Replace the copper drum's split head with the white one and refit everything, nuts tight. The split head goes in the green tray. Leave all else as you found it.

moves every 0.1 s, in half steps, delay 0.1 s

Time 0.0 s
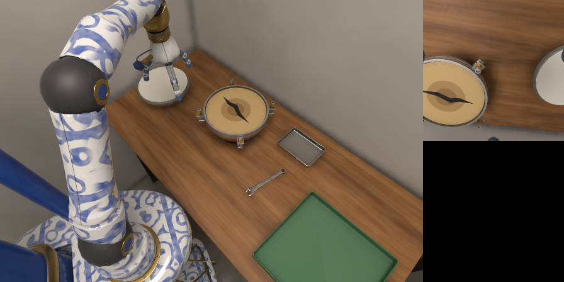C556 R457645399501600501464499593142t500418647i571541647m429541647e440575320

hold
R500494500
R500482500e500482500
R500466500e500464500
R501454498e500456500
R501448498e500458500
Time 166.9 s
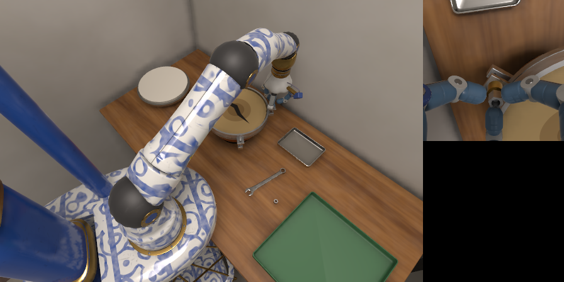C556 R543690409500600500400500497018t500483632i515509633m486509632e502592349

R497500501497616501500
R499500502497618501500t500499500
R500500500498618499500
R500502500498618499500
R499500502498618499500e473502521
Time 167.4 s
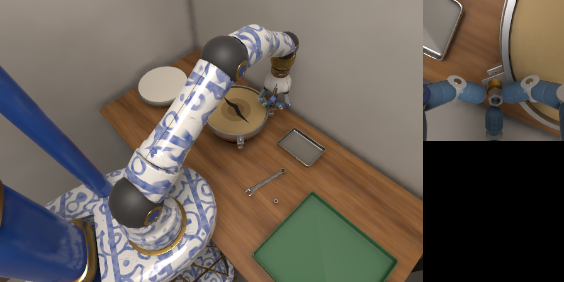C556 R543690410500600500442500581018t500483632i515509633m486509632e498592353

R500500500498616499500
R498500499498618499500
R498500499498616499500
R500500500498618499500
R499500502498618499500
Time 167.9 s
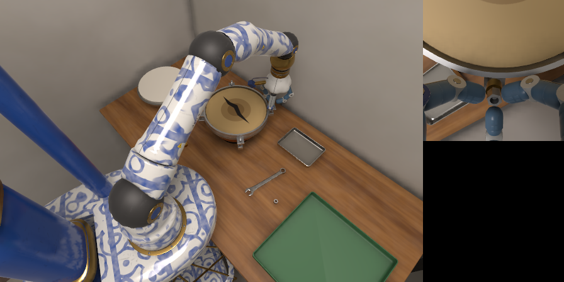C556 R543690410500600499548501588019t500482632i515509633m486509632e491593359

R500500500498616499500e474510520
R498502499498616499500
R497502501499618497500
R500500500499616497500
R500500500498616499500
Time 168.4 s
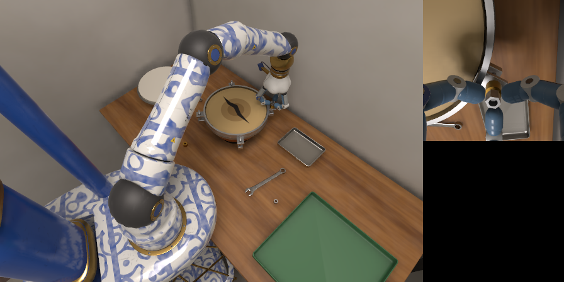C556 R542690410500600500600500494019t500482632i515509633m486509632e485595364

R500500500498616499500
R500500500498618499500
R498500499498618499500e478516517
R498502499498616499500
R499500502498612499500t500503500i497498500m502498500
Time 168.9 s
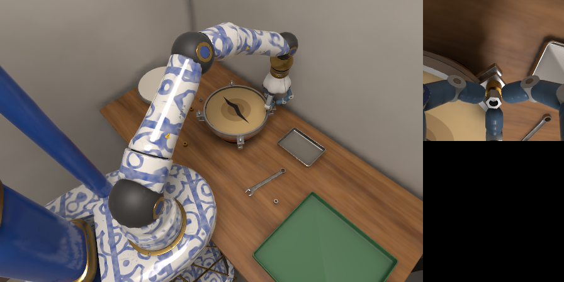C556 R543690410500600500537500407019t500482632i515509633m486509632e480599368

R500500500498598499500t500505500i496498500m503497500
R500500500498574499500i496498500
R498500499498542499500t500504501i499500500m504498501
Rt500499500i499500499m500500501
Rt500501498i496498497m502499498
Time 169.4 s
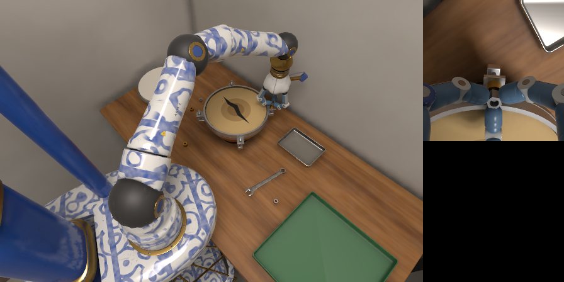C556 R543690410500600500460500409011t500487633i513507633m489507633e478602370

Rt500503497i493496496m504497496
R500500500500488500500t500504497i493496495m505497495
R500500500502444501500t500504498i494496496
R500498500502402501500m505498497e507490492
R500496500502386501500
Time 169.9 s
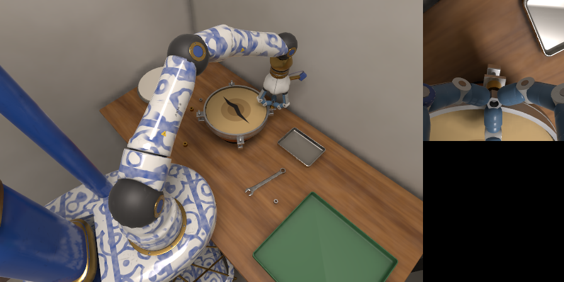C556 R543690410500600500488500401009t500487631i511506632m489506631e479601369

R500498500502384501500t500504498i493496496m506497497
R500498500502382501500
R500496500502382501500
R500496500502382501500i494496496
R500498500502384501500
